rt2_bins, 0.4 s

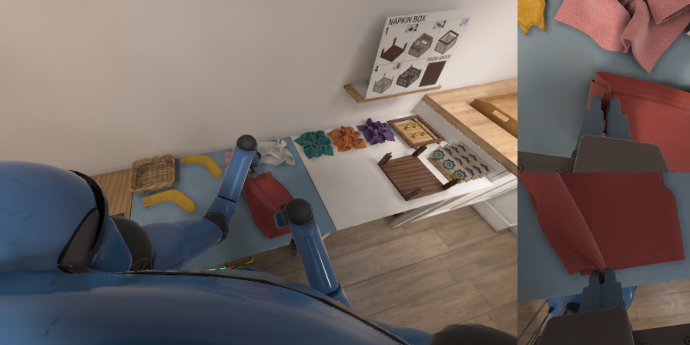R 363 -8 906, 19 12 -97, 52 -86 0, 4. L 561 216 877, 8 13 -99, 51 -86 -7, 8. Base. Camera 99 19 1617, 54 15 -83, 27 -96 0

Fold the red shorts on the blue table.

0 140 108 118 147 139 129 255 141 108 123 137 133 129 243 128 128 128
